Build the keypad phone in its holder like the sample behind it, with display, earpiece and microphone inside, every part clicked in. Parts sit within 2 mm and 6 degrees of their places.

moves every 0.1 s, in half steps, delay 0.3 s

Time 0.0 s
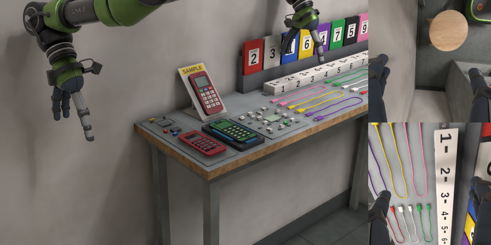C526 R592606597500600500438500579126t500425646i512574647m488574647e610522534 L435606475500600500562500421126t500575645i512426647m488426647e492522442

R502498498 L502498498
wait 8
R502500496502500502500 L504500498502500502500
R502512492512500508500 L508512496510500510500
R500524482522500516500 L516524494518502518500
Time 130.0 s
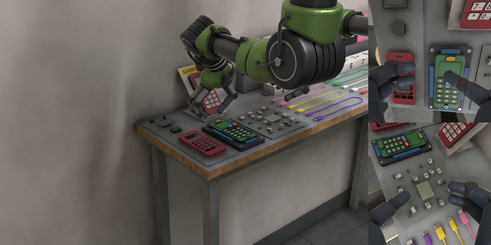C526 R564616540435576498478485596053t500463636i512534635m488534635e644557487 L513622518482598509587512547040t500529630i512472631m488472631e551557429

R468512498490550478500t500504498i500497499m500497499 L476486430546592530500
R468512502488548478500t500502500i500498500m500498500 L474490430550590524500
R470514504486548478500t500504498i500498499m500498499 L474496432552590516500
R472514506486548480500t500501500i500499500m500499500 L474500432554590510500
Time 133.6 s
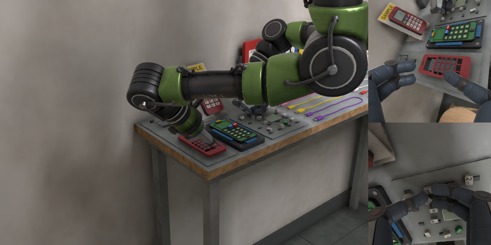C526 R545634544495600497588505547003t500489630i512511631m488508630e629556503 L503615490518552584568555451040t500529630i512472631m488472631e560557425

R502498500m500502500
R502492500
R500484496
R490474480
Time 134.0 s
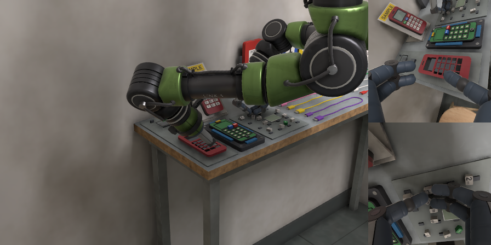C526 R545634544495600497588505547003t500490630i512511631m488507630e629556503 L503615490518552584568555451040t500529630i512472631m488472631e560557425

R480468460498500500500
R466468436498502498500
R456472418496502496500
R450480406496504496500
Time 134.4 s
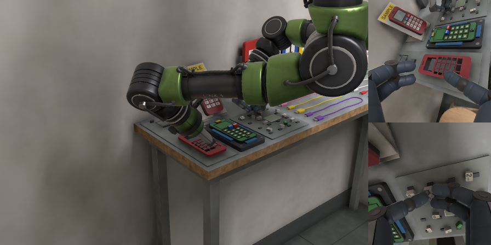C526 R543631542495600497588505547003t500490630i512512631m488508630e630556502 L503615490518552584568555451040t500529630i512472631m488472631e560557425

R448486404494504498500
R448494402494504498500
R450500406
R460504422496502498500
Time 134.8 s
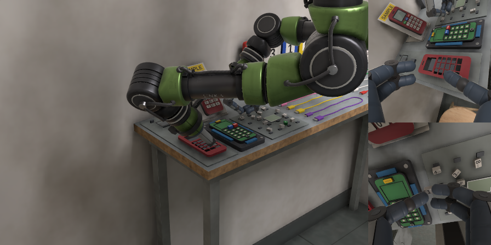C526 R536627529498600495589504545003t500490630i512512631m488508630e629557501 L503615490518552584568555451040t500529630i512472631m488472631e560557425

R472506442
R484504468
hold
hold
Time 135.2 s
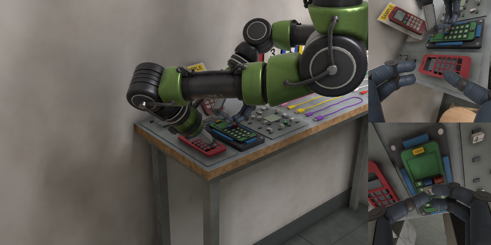C526 R528627513499600493590504544003t500490630i512512631m488508630e626556500 L503615490518552584568555451040t500529630i512472631m488472631e560557425

hold
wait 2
R504498500
hold
hold
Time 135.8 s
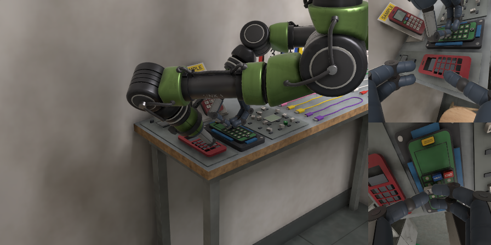C526 R526628511499600492590504544003t500490630i512512631m488508630e624556500 L503615490518552584568555451040t500529630i512472631m488472631e560557425

hold
R502506500
R502512502500498500500
R502514502
R502510500500498500500
Rt500501500i500499500
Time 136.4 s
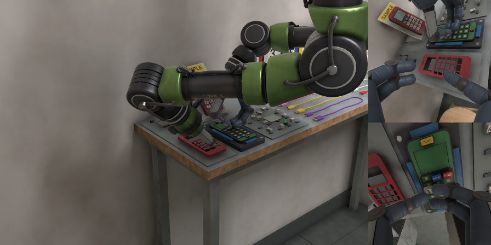C526 R527628511499600492590504544003t500490630i512512631m488508630e625556500 L503615490518552584568555451040t500529630i512472631m488472631e560557425

Rt500499500i500501500m500501500
Rt500498500i500503500m500503500
R502500500t500496500i500505500m500504500
Rt500496500i500505500m500504500
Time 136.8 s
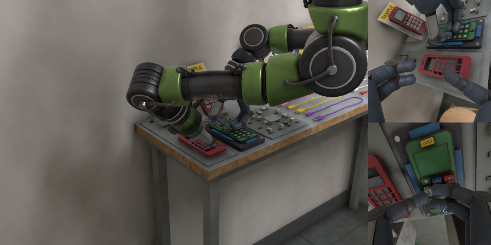C526 R527630511499600492589504545003t500489630i512511631m488508630e624556500 L503615490518552584568555451040t500529630i512472631m488472631e560557425

Rm500503500
Ri500504501
R502498498t500496500i500506501m500505500
R502492498t500488499i500515500m500513500
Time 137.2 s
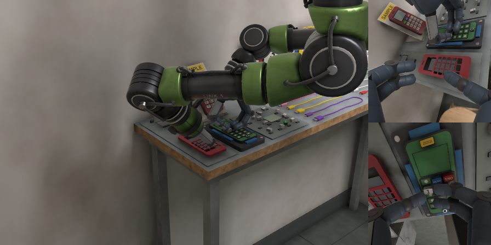C526 R527630511499600492589504545011t500486630i512515630m488512630e624556500 L503615490518552584568555451040t500529630i512472631m488472631e560557425

R504486500t500487499i500519499m500514500
R512480508504500500500i500509499
R522480516510500500500t500495500i500501500
R528484520512500498500i500497500
R526490518512500498500i500497500
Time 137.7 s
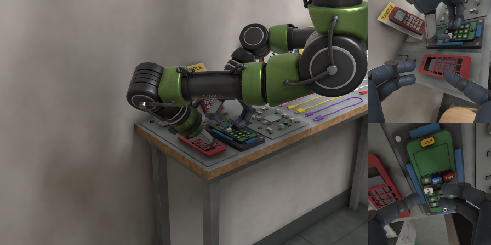C526 R527629511499600492589504545033t500476629i512528631m488523630e624556500 L503615490518552584568555451040t500529630i512472631m488472631e560557425

R518494512
hold
hold
hold
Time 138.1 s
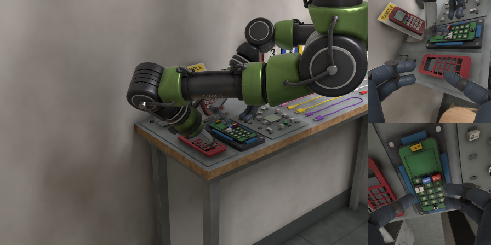C526 R530626514500600498589501545040t500471629i512529630m488528630e628556499 L503615490518552584568555451040t500529630i512472631m488472631e560557425

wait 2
R504510500
R506522500
R506526500
R506526500
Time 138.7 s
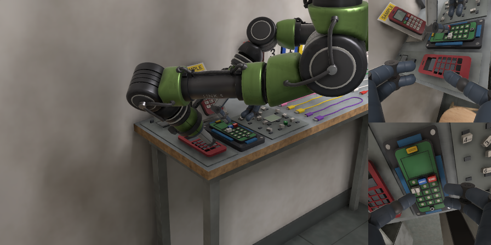C526 R531626515500600500589500545040t500471629i512528630m488528630e629557499 L503615490518552584568555451040t500529630i512472631m488472631e560557425

R504524500
R504526500
R506526502
Rt500498503
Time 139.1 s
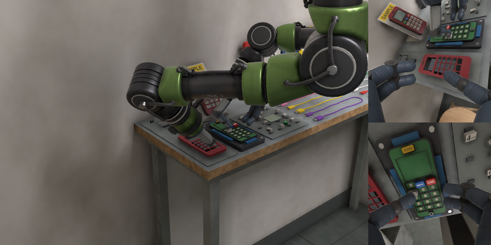C526 R532630515500600500589500545040t500471629i512528630m488528630e628556499 L503615490518552584568555451040t500529630i512472631m488472631e560557425

Rt500496504
R510520502502500496500t500496505
Rt500495506
hold
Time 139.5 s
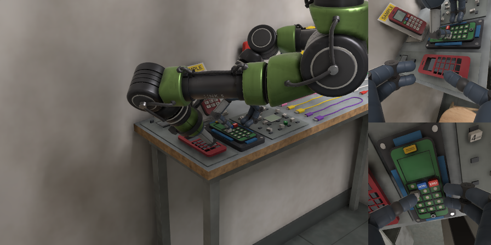C526 R531631515498600499589502545037t500474626i512528630m488528630e628556499 L503615490518551584568555451040t500529630i512472631m488472631e560557425

R510518502t500494507
R510502502t500493507
R512486504t500499505i500496500m500496500
R526482514502498496500t500510501i500488500m500488500
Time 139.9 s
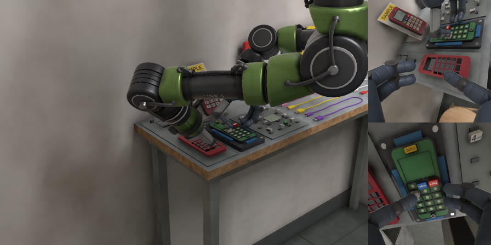C526 R531631515497600499589503545037t500474627i512528630m488528630e629556499 L503615490518552584568555451040t500529630i512472631m488472631e560557425

R542482526500496498500t500513499i500488500 L502498500
R562484540500492500500t500506496i500498499m500498499
R578488550500490502500t500514491i500491496m500491496
R588492556498488502500t500504498i500498499m500498499
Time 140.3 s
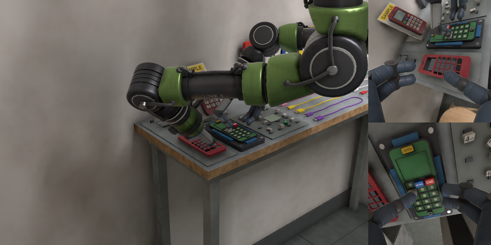C526 R533629516499600500589501546027t500477631i512521631m488521631e632557498 L503616490518552584568554451040t500529630i512472631m488472631e560557425

R590496560498488502500t500511495i500491497m500491497
R588500560498488502500t500496504i500500502m500500502
R588506558500488502500t500502500i500497500m500497500
R586510558500488502500t500494504i500502502m500502502
